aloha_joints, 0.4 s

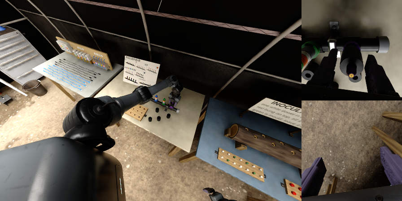R joints 7 -2 -10 92 -2 -99 12, 469 -163 925, 0 0 -100, 0 100 0, 94. L joints 39 35 -6 38 -76 -58 -91, 527 510 930, 0 0 -100, 57 -82 0, 48. Torso joints 597. Base. Head 73 55. Camera 181 69 1720, 16 55 -82, 96 -29 0
[0.687, 0.613, -0.106, 0.672, -1.319, -1.014, -1.593, 0.52, 0.127, -0.028, -0.181, 1.599, -0.030, -1.729, 0.212, 1.00, 0.597, 0.000, 0.000, 0.000, 1.282, 0.958]

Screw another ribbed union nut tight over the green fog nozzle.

[0.674, 0.589, -0.009, 0.687, -1.331, -1.101, -0.945, 0.52, 0.128, -0.028, -0.181, 1.600, -0.030, -1.730, 0.212, 1.00, 0.597, 0.000, 0.000, 0.000, 1.281, 0.958]
